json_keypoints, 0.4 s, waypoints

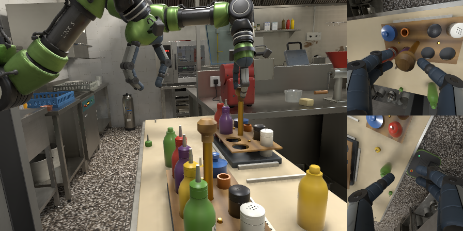R 415 -222 1183, 0 0 -100, -88 -47 0, 38, tips 0 -28 145, 12 27 147, -12 26 146. L 717 -38 1125, 7 29 -95, -17 -94 -30, 43, tips 0 31 145, 12 -30 147, -12 -30 147. Base. Camera 415 -814 1238, 9 97 -23, 99 -11 -5
{"right": {"points": [415.4, -222.0, 1303.5, 440.8, -208.3, 1183.5, 390.1, -235.6, 1183.4], "thumb": [0.0, -28.0, 145.4], "index": [11.5, 26.9, 146.7], "middle": [-11.5, 26.5, 146.4]}, "left": {"points": [708.2, -72.8, 1239.5, 711.3, -67.6, 1115.5, 722.0, -8.2, 1134.5], "thumb": [0.0, 30.8, 145.0], "index": [11.5, -29.5, 146.6], "middle": [-11.5, -29.6, 146.8]}, "base": [0.0, 0.0, 0.000]}

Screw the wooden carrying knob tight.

{"right": {"points": [415.4, -221.9, 1303.5, 440.8, -208.2, 1183.5, 390.0, -235.4, 1183.5], "thumb": [0.0, -28.0, 145.5], "index": [11.5, 26.7, 146.8], "middle": [-11.5, 26.8, 147.2]}, "left": {"points": [745.9, -59.4, 1239.7, 743.5, -57.1, 1115.6, 695.5, -19.9, 1133.3], "thumb": [0.0, 31.1, 145.0], "index": [11.5, -29.3, 146.5], "middle": [-11.5, -29.7, 146.7]}, "base": [0.1, 0.0, 0.000]}
